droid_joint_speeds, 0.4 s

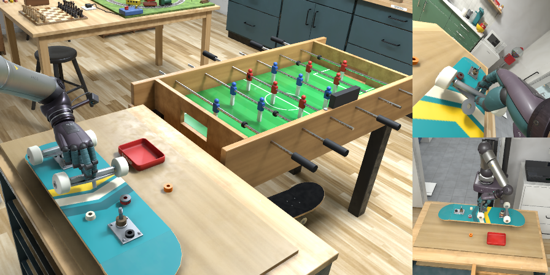R joints 4 32 38 99 -62 99 137, 479 16 119, -3 -33 -94, 7 -94 33, 10, tips 15 34 124, 24 58 126, 6 59 125, -10 42 56, -22 41 51. Torso joints 578. Camera 196 -854 774, 51 69 -52, 82 -57 6

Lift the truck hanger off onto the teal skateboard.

[0.00, 0.10, 0.02, 0.02, -0.04, -0.02, 0.11, 1.00, 0.000, 0.000, 0.000, 0.000, 0.000, 0.000, 0.000, 0.000, 0.000, 0.000, 0.000, 0.000, 0.000, 0.000, 0.000, 0.002]
